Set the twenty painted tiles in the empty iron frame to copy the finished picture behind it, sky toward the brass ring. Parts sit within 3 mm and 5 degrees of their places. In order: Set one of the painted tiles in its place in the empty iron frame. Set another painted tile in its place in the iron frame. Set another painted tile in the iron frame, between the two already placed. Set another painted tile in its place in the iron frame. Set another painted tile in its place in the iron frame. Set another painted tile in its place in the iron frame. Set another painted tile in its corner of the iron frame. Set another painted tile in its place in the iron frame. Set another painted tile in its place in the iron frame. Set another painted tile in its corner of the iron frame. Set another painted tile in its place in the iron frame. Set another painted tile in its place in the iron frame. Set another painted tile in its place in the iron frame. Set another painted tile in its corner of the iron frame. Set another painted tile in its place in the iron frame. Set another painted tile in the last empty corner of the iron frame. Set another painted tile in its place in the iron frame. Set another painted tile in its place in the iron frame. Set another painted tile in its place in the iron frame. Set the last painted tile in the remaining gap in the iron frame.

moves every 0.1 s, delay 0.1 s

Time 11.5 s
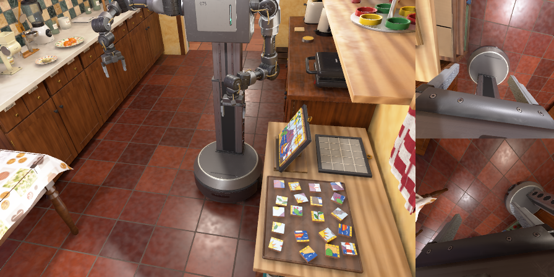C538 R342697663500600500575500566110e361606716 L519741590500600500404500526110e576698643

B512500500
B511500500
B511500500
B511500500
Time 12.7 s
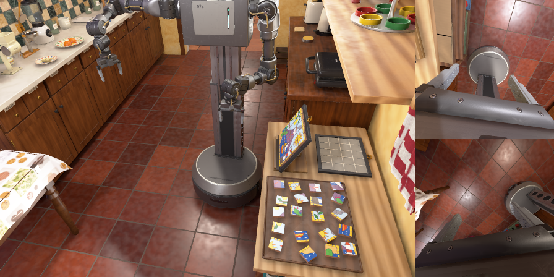C538 R339697651500600500575500566110e358606704 L516741579500600500404500526110e573698631

B505500500
B504500500
B503500500
B502500500
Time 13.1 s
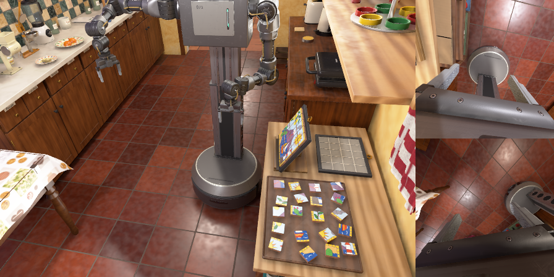C538 R339697649500600500575500566110e357606703 L516741577500600500404500526110e572698629

hold
hold
hold
hold
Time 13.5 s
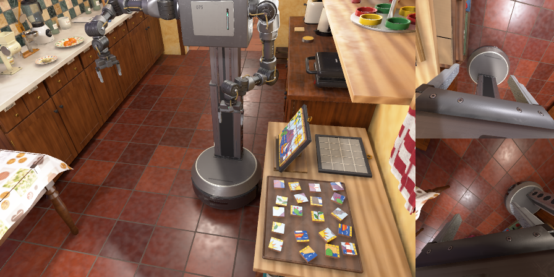C538 R339697649500600500575500566110e357606702 L516741577500600500404500526110e572698629

hold
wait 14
B500500497
B500500494
B500500494
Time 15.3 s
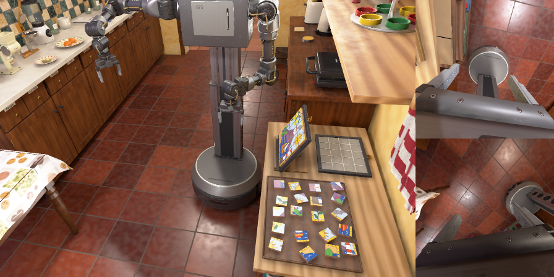C538 R339697650500600500576500566110e357606703 L515741577500600500404500527110e572698628

hold
hold
hold
hold
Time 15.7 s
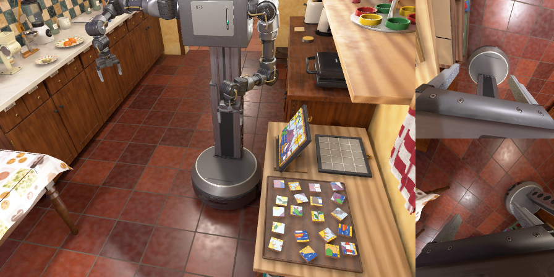C538 R339697651500600500576500565110e358606704 L515741577500600500404500527110e572698628

hold
hold
hold
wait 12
B494500500
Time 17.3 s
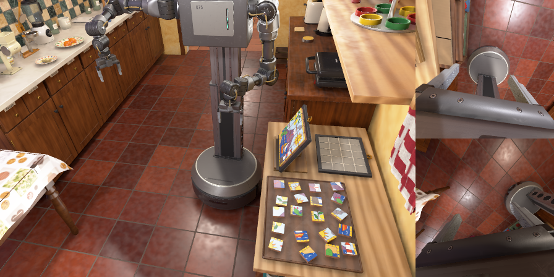C538 R339697651500600500576500565110e358606704 L515741577500600500404500527110e572698628

B480500500
B465500500
B457500500
B461500499
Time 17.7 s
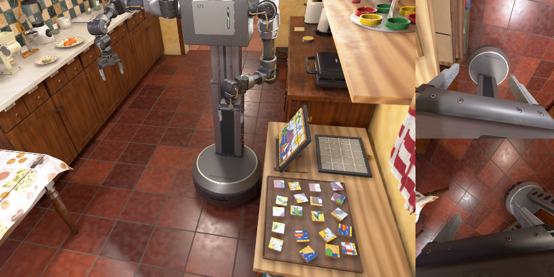C538 R342697662500600500576500565110e361606715 L518741587500600500404500527110e575698639

B473500499
B489500496
B499500487
B502500470
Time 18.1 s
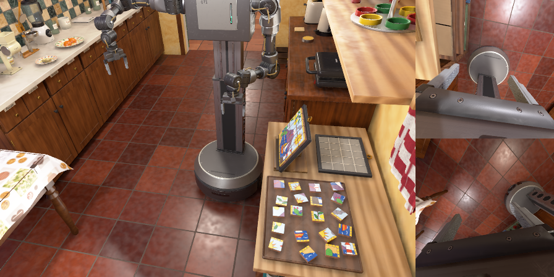C538 R344697672500600499577500564110e363606724 L519741595500600500404500529110e577698645

R500500500 B501500453
R501499508 L500498505 B500500439
R501499509 B500500430
B500500426
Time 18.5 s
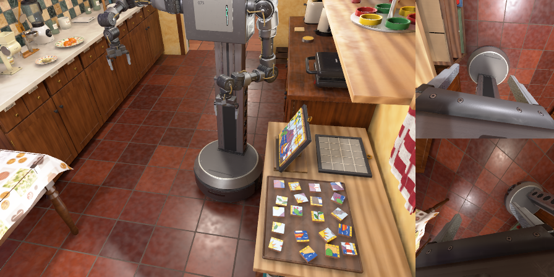C538 R346697699500600500586500551110e373606747 L506741595500600500410500543110e571698635

R500500498 B500500427
B500500432
B500500442
R501500501 B500500456
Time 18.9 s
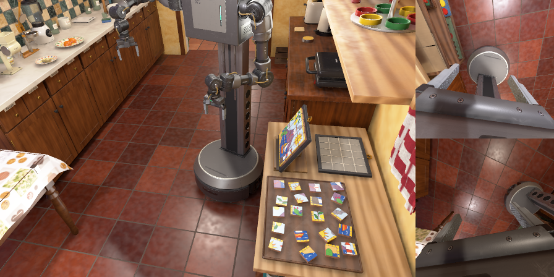C538 R354697733500600500595500532110e390606772 L490741597500600500421500561110e563698624

R500500500 B500500471
hold
R499499495 B505500504
B514500516
